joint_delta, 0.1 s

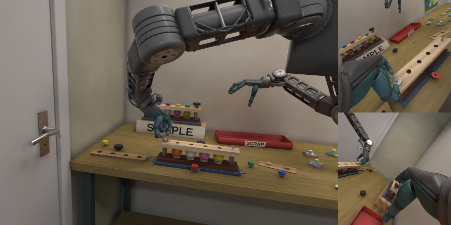R joints -29 3 30 139 72 -73 -54, 355 -261 1097, 38 32 -87, 67 55 50, 96, tips 15 -12 123, 21 106 124, 4 106 125, -13 107 122. L joints 66 54 -97 91 116 -50 -56, 449 206 961, -25 0 -97, -19 98 4, 20, tips 17 -22 106, 17 -72 108, 6 -44 74, -10 -40 66. Torso joints 527. Base. Camera -126 874 1263, 63 -75 -22, -76 -65 6

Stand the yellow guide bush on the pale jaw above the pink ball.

R500500500501500500501500 L514470503433533469466500t500500500i500500500m500500499r500500499 B500500500
